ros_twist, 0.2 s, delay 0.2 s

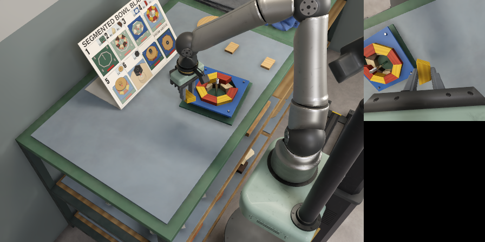R 457 -2 162, 1 1 -100, 25 97 1, 29. Camera -18 739 1162, 34 -50 -80, -84 -55 -1

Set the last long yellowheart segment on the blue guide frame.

twist: {linear: {x: -0.094, y: -0.259, z: 0.000}, angular: {x: 0.02, y: -0.03, z: -0.47}}
gripper: {position: 0.018}
